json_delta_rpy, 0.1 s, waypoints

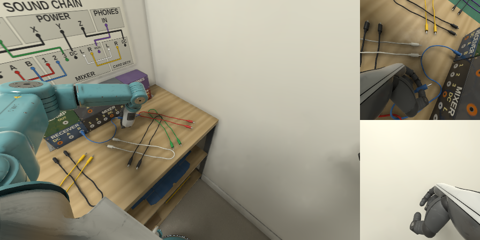R 524 -275 241, 67 47 -58, 71 -63 31, 11, tips 18 29 106, 18 65 107, 6 44 74. L 442 524 44, 25 83 -50, 53 32 79, 0, tips 19 -35 106, 21 -56 108, 7 -45 63. Base. Head 28 45. Camera 153 38 511, 62 33 -71, 47 -88 0

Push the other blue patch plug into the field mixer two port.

{"right": {"position": {"x": 0.1, "y": -0.2, "z": -0.3}, "grip": 0.12, "thumb": {"thumb_x": 0.0, "thumb_y": -0.2, "thumb_z": 0.1}, "index": {"index_x": -0.1, "index_y": 1.0, "index_z": 0.3}, "middle": {"middle_x": 0.0, "middle_y": -0.1, "middle_z": 0.5}}, "left": {"position": {"x": -34.3, "y": 16.2, "z": -8.1}, "rotation": {"roll": -7.9, "pitch": 18.2, "yaw": -20.8}, "thumb": {"thumb_x": 1.8, "thumb_y": -12.1, "thumb_z": -6.8}, "index": {"index_x": 0.9, "index_y": 12.9, "index_z": -8.3}, "middle": {"middle_x": 0.0, "middle_y": -0.1, "middle_z": 0.0}}, "head": {"pan": -1.0, "tilt": 0.1}}
